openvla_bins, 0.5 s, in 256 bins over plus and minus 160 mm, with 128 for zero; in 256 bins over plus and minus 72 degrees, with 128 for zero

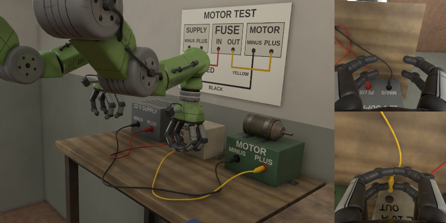R 49 117 941, -9 98 15, -74 -17 65, 0, tips 18 1 129, 18 11 130, -18 11 129, -18 -10 128. L -206 18 1103, -4 98 21, -66 -18 73, 50, tips 18 33 132, 18 -33 132, -18 -33 132, -18 33 132. Base. Camera 336, 4 -98 -21

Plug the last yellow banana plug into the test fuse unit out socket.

136 126 136 128 128 128 0 128 128 128 128 128 128 128 128 128 128 128 128 128 128 128 128 128 128 102 128 128 128 128 128 128 128 128 128 128 128 128 128 128 128
